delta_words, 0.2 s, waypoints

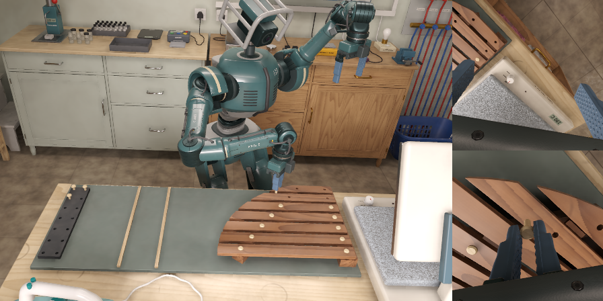R 222 843 1081, 0 100 0, 56 0 83, 15. L 442 500 1263, 0 100 0, 81 0 59, 110. Base. Camera 952, 3 55 84, 100 -5 0

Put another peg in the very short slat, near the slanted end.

R right 35 down 7 away 3 ccw 7 close 15 L right 0 tipaway 0 B500500500
